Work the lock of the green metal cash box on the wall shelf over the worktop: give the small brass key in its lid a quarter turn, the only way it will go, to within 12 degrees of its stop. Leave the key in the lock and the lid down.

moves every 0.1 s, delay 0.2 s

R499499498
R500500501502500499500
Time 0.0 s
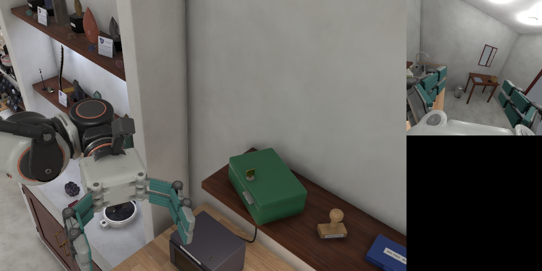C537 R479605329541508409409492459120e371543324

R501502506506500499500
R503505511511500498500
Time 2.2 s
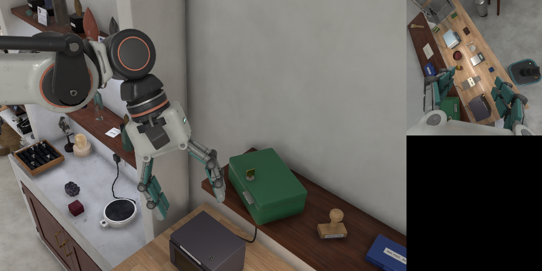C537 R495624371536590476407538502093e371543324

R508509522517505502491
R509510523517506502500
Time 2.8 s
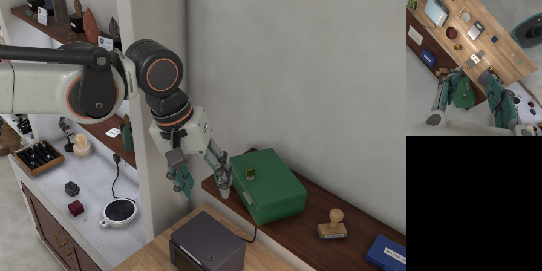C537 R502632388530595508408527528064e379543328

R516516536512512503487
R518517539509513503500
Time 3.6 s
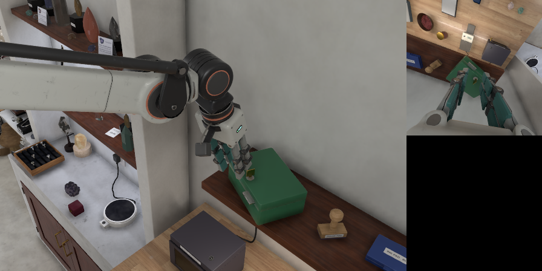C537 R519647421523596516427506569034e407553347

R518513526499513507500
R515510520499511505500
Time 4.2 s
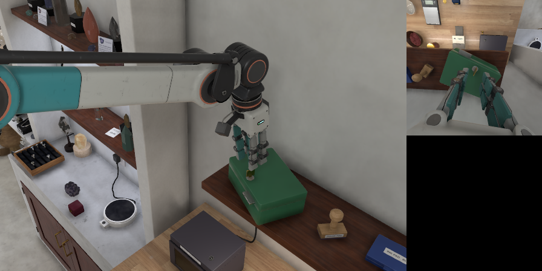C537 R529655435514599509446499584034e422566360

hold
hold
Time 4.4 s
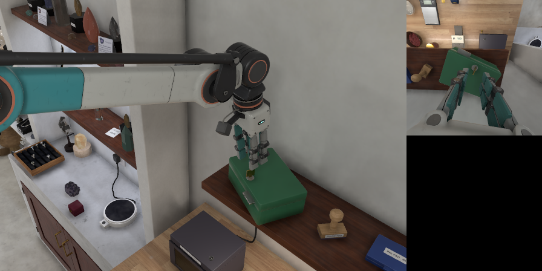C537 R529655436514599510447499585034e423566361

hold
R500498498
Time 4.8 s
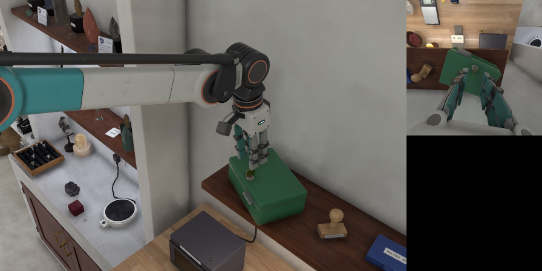C537 R529655436514599510447499585034e423566361

hold
hold
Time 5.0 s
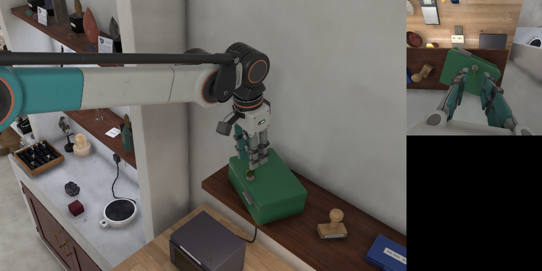C537 R529655435514599510447499585034e423566361

hold
R500504499498505504500
R500511500496510508495
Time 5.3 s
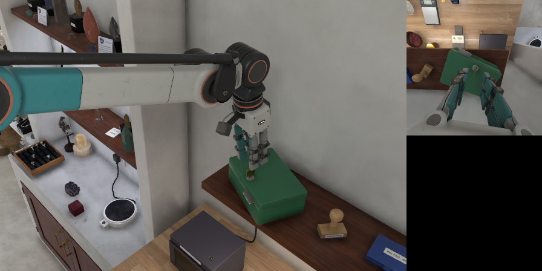C537 R529655435514598510447499585034e423566360

R501516500495512509500
R501518500496512508489
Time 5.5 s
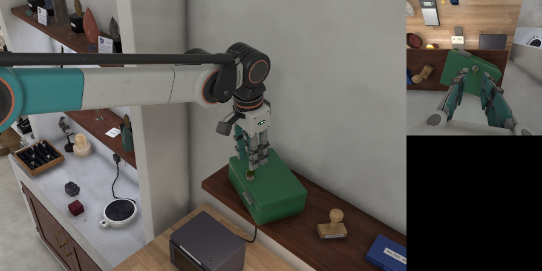C537 R529656435512599508450499586034e424567361

R500516499497509506500
R499514498498505503496
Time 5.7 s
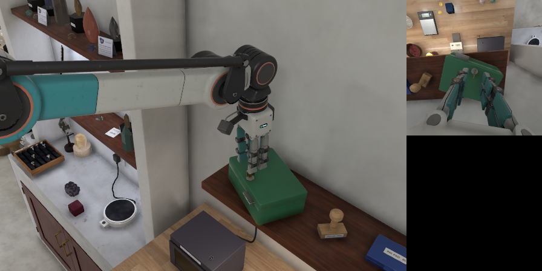C537 R530661436504600503460499592031e430574365

R499510497
R499507498
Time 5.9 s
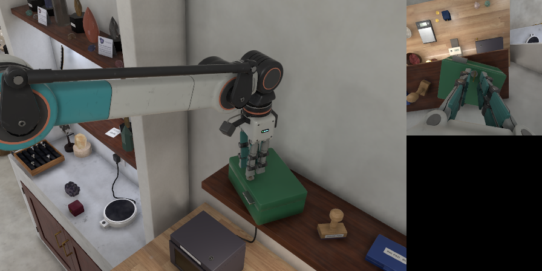C537 R530664436501600501465499594023e431576366

hold
hold
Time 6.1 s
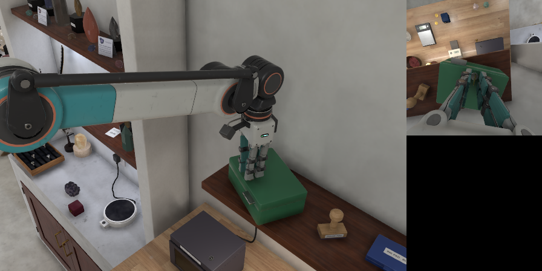C537 R530666436500600500466500594019e432577367

R499498499500500500480
R499498498
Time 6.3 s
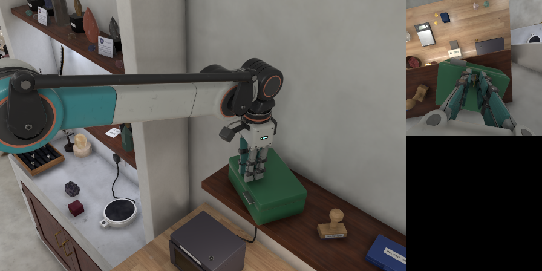C537 R530668436500600500466500594019e432577367

hold
hold
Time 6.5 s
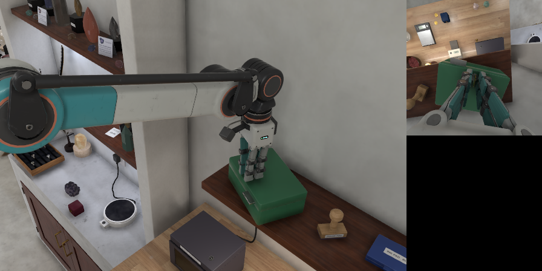C537 R530668436500600500466500594009e432577367

hold
hold
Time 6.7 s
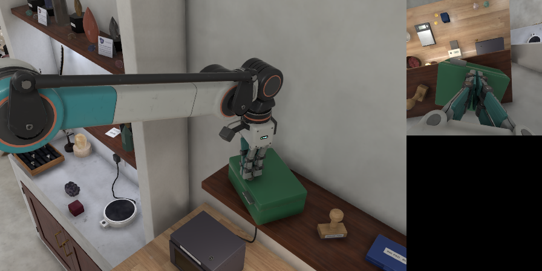C537 R530668436500600500466500594001e432577367

hold
hold
hold
R499498497
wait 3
R500499498500492500500
R500501498500483500500
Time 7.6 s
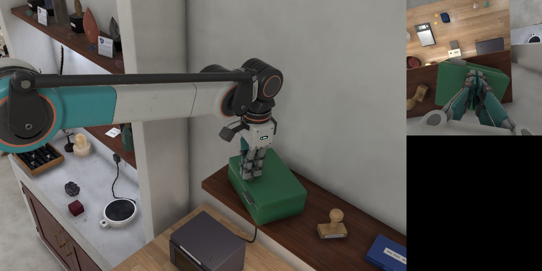C537 R530668436500600500466500594002e432577367

R500501498500473500500
R500501498500464500500
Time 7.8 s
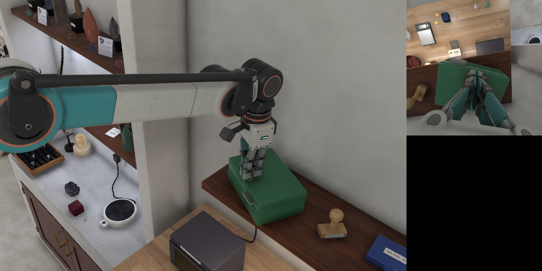C537 R530668436500600500462500592002e432577367

R500501498500456500500
R500501498500452500500
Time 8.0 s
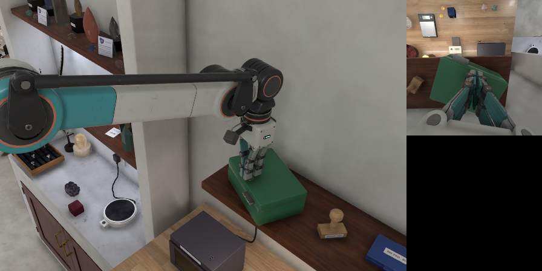C537 R530668436500600500445500584001e432577367

R500501498500451500500
R500501498500451499500
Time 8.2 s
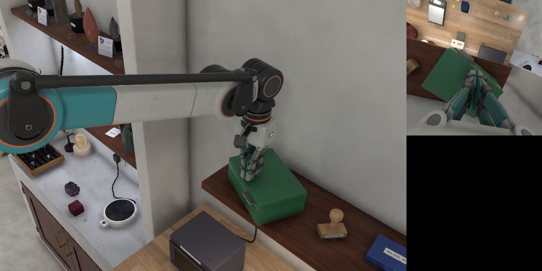C537 R530668436500600500421500562001e432577367

R500501498500454499500
R500501498500459500500
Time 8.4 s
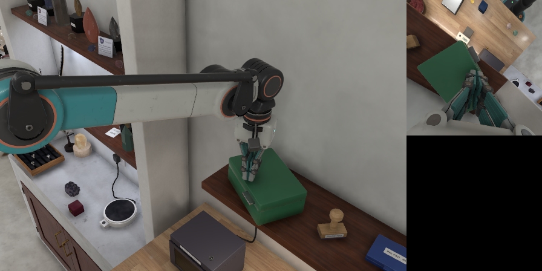C537 R530668436500600500404500529001e433577367

R500500498500471500500
R500500498500483499500
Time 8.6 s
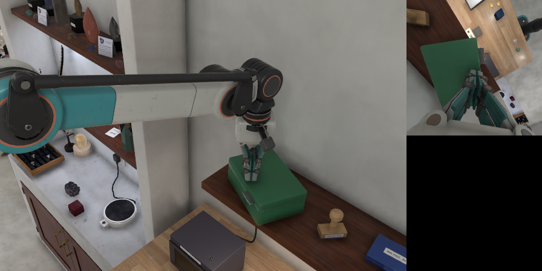C537 R529668436500600500400500495001e432577367

R501499498500492499500
hold
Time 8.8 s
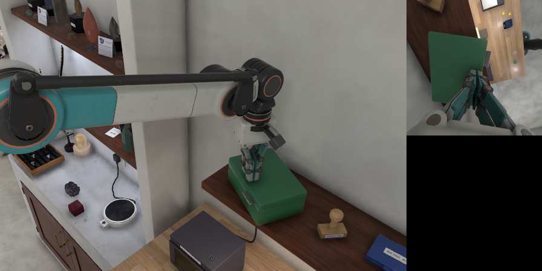C537 R529668436500600500404500472001e433578367

R500499498500499500500
hold
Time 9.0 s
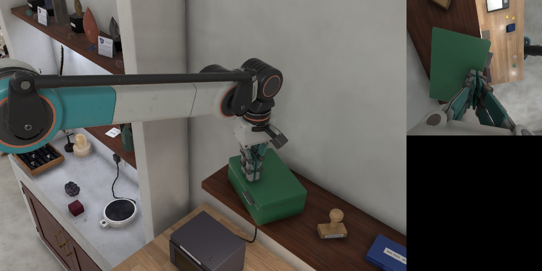C537 R529668436500600500406500466001e432577367

R499499498500500500513
hold
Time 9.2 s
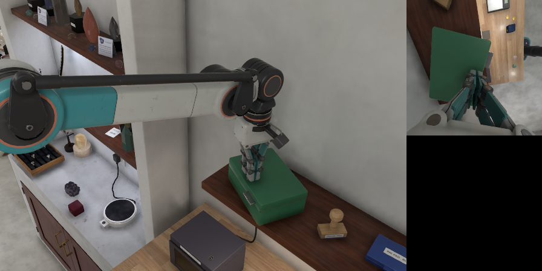C537 R530668436500600500406500466001e432577367

hold
R499499498
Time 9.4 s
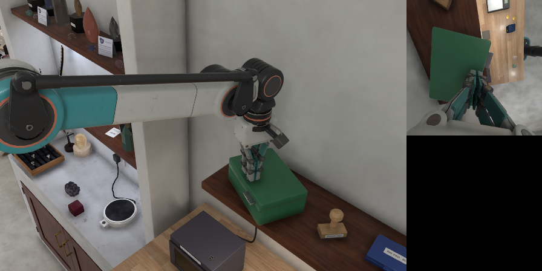C537 R530668436500600500406500466006e432577367

R499497498
R499491498
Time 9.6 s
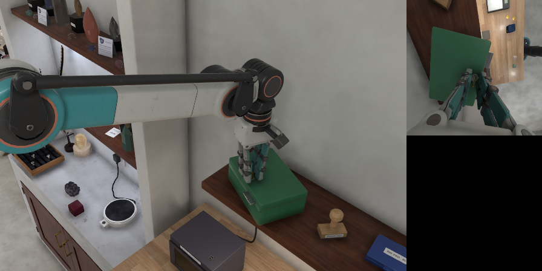C537 R530668436500600500406500466019e432577367

R499483498500500499508
R497475496502500498500
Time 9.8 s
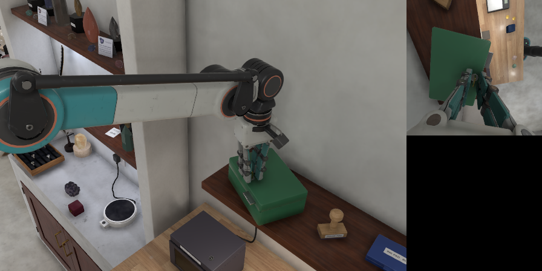C537 R530667436500600500406500466019e432577367

R494471494503500496512
R490470491506500492500
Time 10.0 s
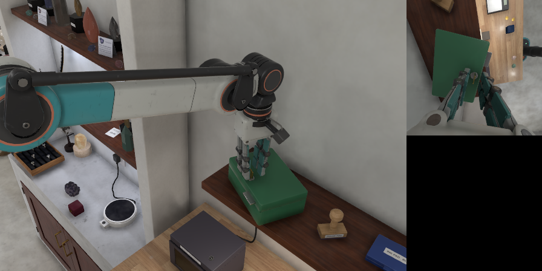C537 R529662436501600501406501466027e430574366

R486472489508500489512
R482476486509500487500
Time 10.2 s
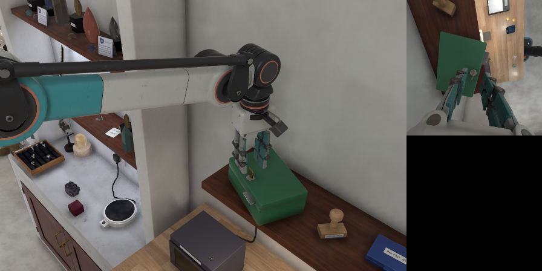C537 R527655434507600505406508466039e425568362

R479481484508500488505
R479485483507500491500
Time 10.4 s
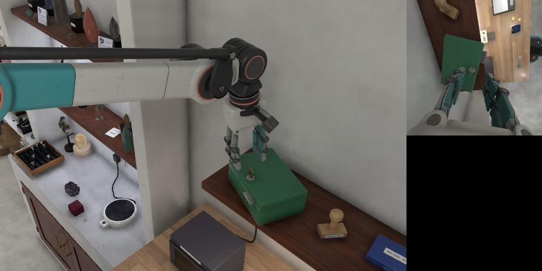C537 R525651432514599510407516466050e421564359

R480489484505500494500
R484493487502500497500
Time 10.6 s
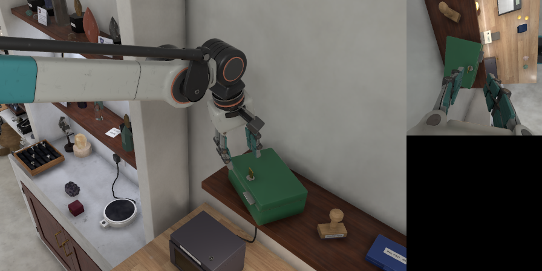C537 R520647429522596515409526468055e412557353

R489495491
R494497495500500500500
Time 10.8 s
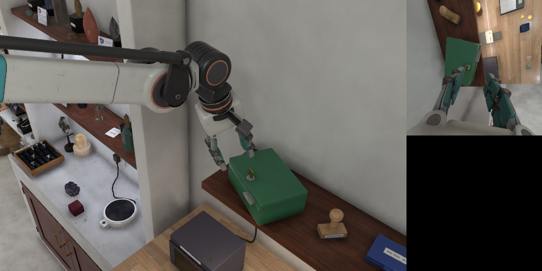C537 R516646426526595518410531469055e405552348

hold
hold
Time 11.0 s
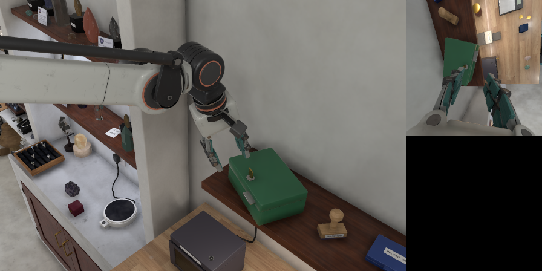C537 R514645424527595518410531469055e403551346

hold
hold
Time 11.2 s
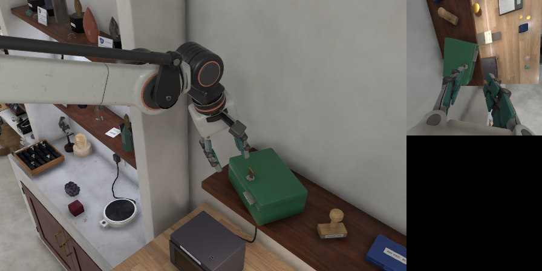C537 R514645424527595518410531469055e402551346

hold
hold
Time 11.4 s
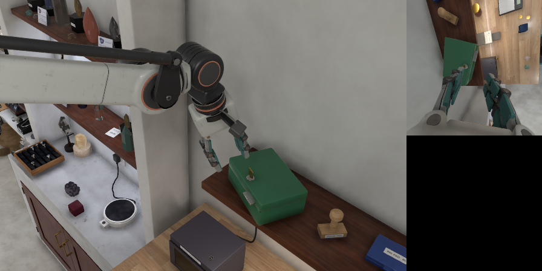C537 R514645424527595518410531469055e402551346

hold
hold
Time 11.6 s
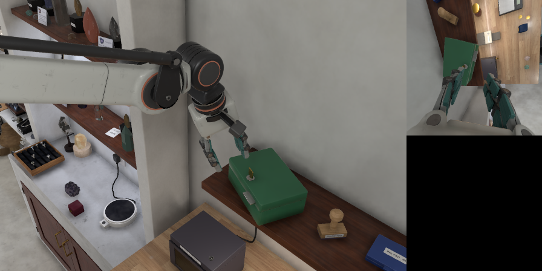C537 R514645424527595518410531469055e402551346

hold
hold
